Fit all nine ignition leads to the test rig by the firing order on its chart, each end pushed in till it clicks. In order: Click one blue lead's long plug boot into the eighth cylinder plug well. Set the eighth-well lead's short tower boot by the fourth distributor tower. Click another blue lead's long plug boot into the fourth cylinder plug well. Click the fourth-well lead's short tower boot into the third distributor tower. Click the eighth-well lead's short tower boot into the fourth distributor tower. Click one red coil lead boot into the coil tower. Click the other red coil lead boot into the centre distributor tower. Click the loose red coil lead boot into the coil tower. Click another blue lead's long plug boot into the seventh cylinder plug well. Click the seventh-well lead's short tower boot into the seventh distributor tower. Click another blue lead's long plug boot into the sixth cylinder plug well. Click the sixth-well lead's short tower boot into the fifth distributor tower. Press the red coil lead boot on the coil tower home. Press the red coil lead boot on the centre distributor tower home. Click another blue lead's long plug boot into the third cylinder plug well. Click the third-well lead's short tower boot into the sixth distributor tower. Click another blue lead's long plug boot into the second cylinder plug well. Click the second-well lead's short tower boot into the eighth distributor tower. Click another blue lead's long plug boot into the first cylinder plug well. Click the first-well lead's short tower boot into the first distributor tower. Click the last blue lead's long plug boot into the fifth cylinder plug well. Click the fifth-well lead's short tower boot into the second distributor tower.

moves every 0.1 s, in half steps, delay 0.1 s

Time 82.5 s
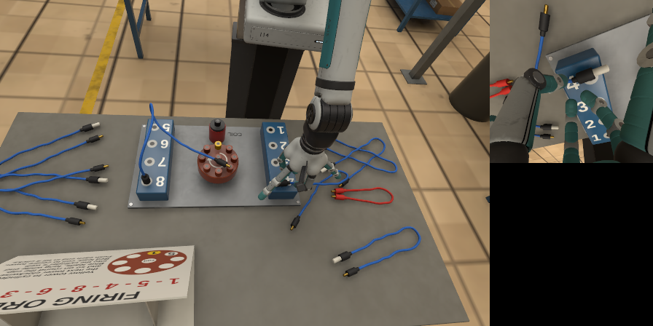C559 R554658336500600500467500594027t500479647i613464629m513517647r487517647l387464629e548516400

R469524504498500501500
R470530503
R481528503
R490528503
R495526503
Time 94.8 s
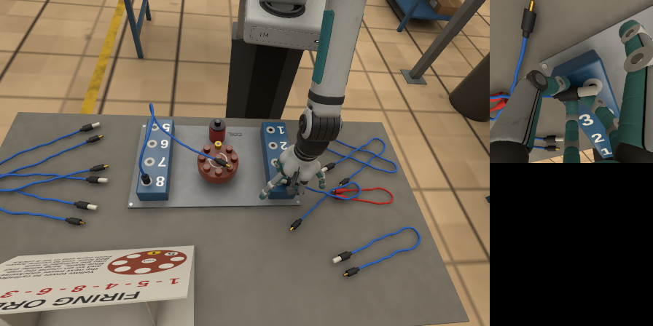C559 R553667337501600500476500597021t500482646i589471645m512517647r491514646l409470644e548521396

Rt500499500m501501500
Rt500498500r498502500
Rm501502500
R499498503m501502500r499501500
Rt500500501i524492484m499499500r499500501l479493485
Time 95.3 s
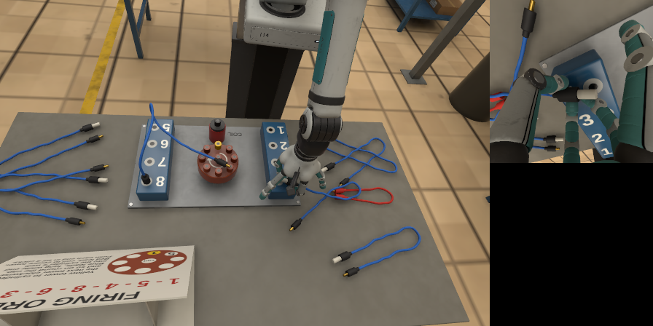C559 R554667337500600500476500597024t500480646i589471645m512518646r490516646l408470644e548521396

Rt500504501m497495500r501496501
Rt500507501m495492500r502496501
Rt500505500m497496500
Rt500499499m501500499r503496500
Rt500505497i499500500m497495497r502497498
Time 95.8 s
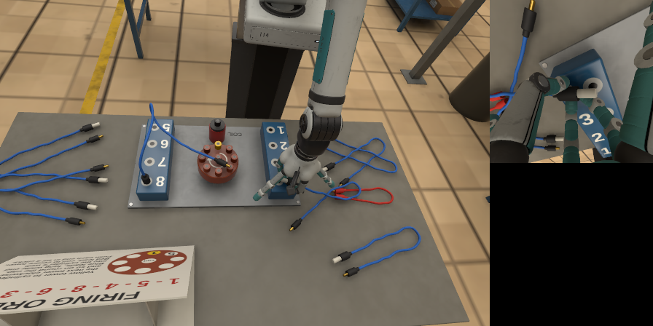C559 R554667337500600500476500597019t500482648i613464629m511516648r490513647l388464630e548521396

Rt500511495i496501503m495492496r504494496l502501502
Rt500515493i494502505m492489494r505492494l506502505
Ri494502505r506491494l507502506
R499492503i494502505l506502505
R499484503i494502505l506502505
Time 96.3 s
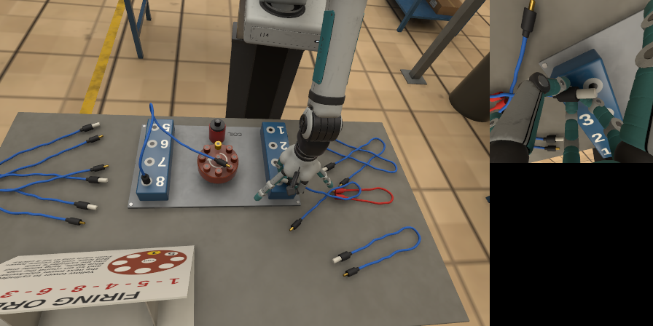C559 R554667338500600500476500597017t500483647i606465634m510514647r492512646l393465635e548520396

R501474502i494502504l506502505
R504470503i494502504l506502504
R503478501i494502504l503501502
Ri493502504l501500501
Ri493502504l503501502
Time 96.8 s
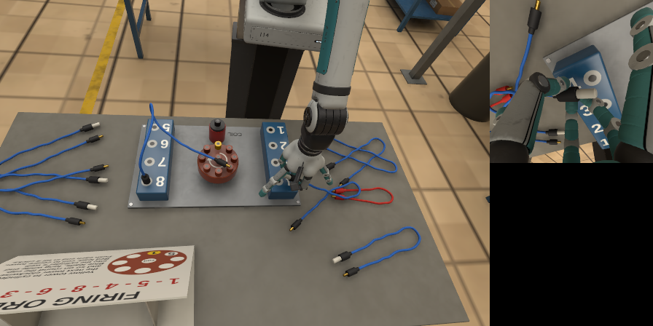C559 R554662338500600500476500597017t500483647i598468641m510514647r492512646l401468640e548518399

Ri493502504r505491495l503501502
R496498502500496500500m494490494l501500501
R486500503503486496500l501500500
R474504502503474492500
R466508499504468489500
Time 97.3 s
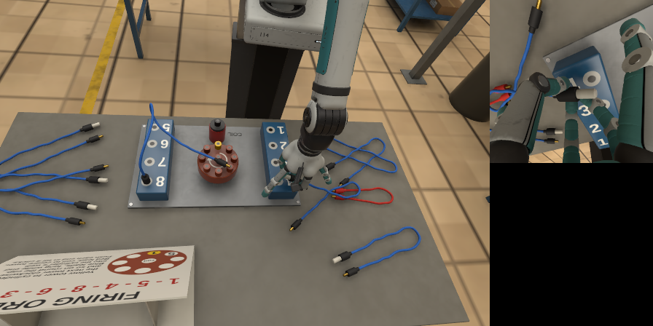C559 R553662338502600501469500595017t500483647i590471645m510514647r491512646l403468642e546518398

R464510500505466488500l503501502
R474512502505474491500l504502502
R485512501502486495500
R492512502
R496510502r505491494l503501501
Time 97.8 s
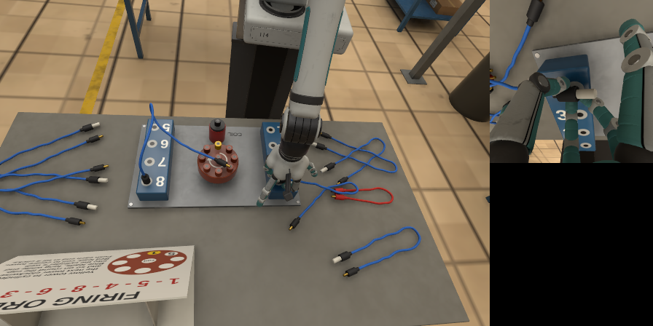C559 R546666337509599506448500585017t500483647i590471645m510514647r491512646l408470644e541522394

R498506501
hold
R499500503
hold
hold
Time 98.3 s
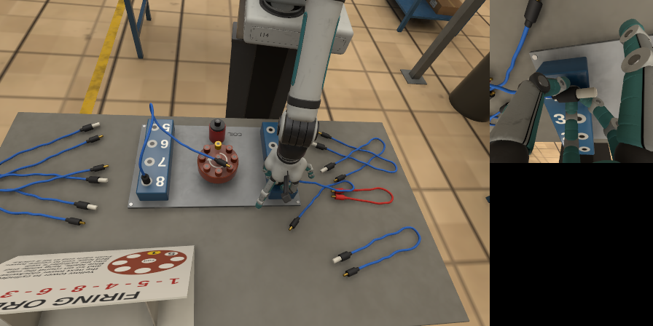C559 R546667337509599506448500586016t500483647i590471645m510514646r492512646l410471645e541522394

hold
hold
Rt500514492m496491495r504492495l501500500
hold
Rt500510495m497493497r503494497
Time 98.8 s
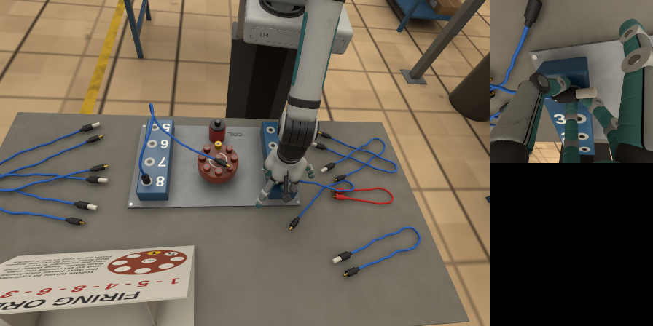C559 R546667337509599506448500586016t500484647i590471645m509514646r492512646l411471645e541522394

Rt500503499m499498499r501498499l499500500
Rt500499500m500501500r500501500
hold
Rt500495502m502504501r498503501
Rt500497501
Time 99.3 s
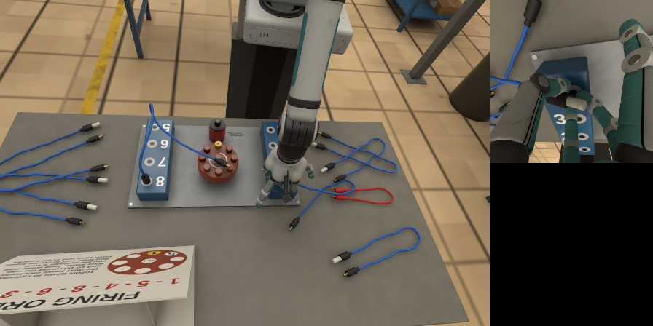C559 R546667337509599506448500586015t500484646i590471645m509514646r492512645l410471645e541522394

Rt500495500m503503500r498503500
Rt500491500i508498496m505506500r496506500l493497496
Rt500489500i513496492m505506501r495507501l485495491
Rt500494500i516495489r495506501l484495490
Rt500499500i514495489l486495490
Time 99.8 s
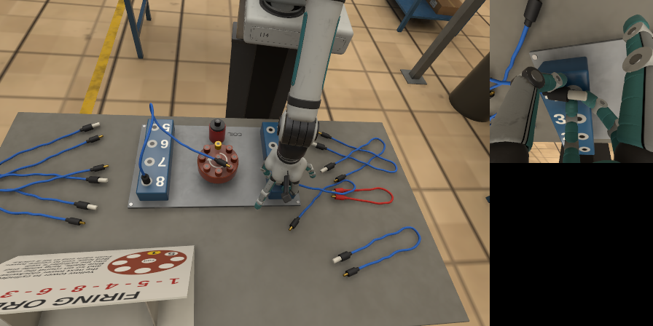C559 R546667337509599506448500586032t500473647i599468640m513519646r487518646l401468639e541522394

Ri510497492m503503501l490497492
Ri506498495l494498495
Ri504499497m503503501l496499497
hold
hold
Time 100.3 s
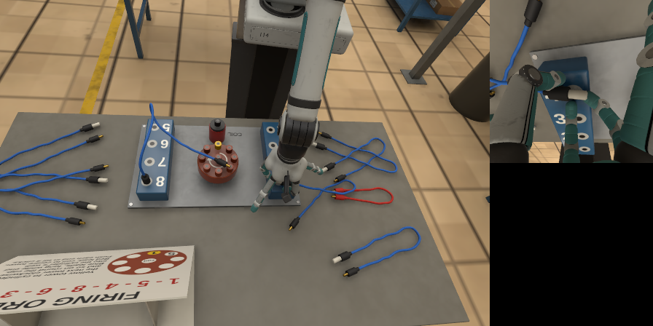C559 R546667337509599506448500586035t500474647i612464630m515520646r485521647l387464629e541522394

hold
R499482503t500504500m499499501r502497500
R503468501t500505500m498497501
R517464498495510504500t500502500m499498500r501499500
R533470495494522510500t500504498i499500501m497496498r502497498l500500499
